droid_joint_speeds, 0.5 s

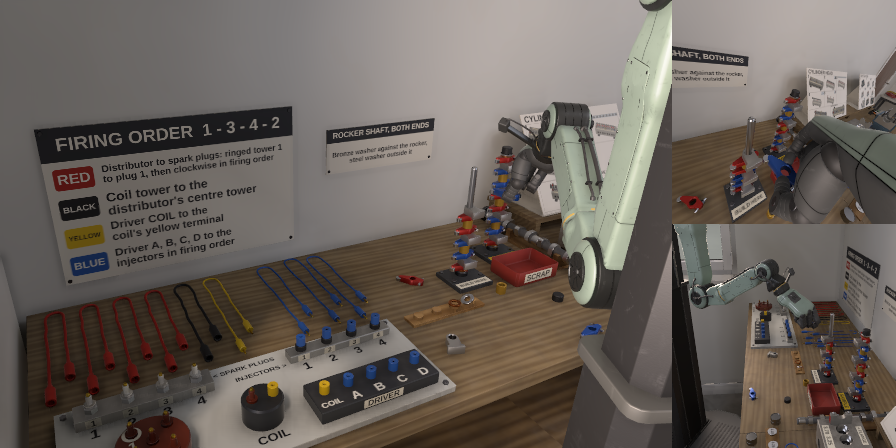R joints 8 -2 123 3 -80 28, 566 -22 1052, 16 30 -94, 88 -48 0, 8, tips 22 36 128, 24 73 131, 8 54 75, -14 51 67. Torso joints 812. Base. Camera -559 438 1501, 91 -6 -41, -6 -100 2

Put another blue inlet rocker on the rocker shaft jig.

[0.13, 0.32, -0.18, 0.54, -0.28, -0.69, 1.00, 0.000, 0.000, 0.000, 0.000, 0.000, 0.000, 0.000, 0.000, 0.000, 0.000, 0.000, 0.000, 0.000, 0.000, 0.000, 0.000]
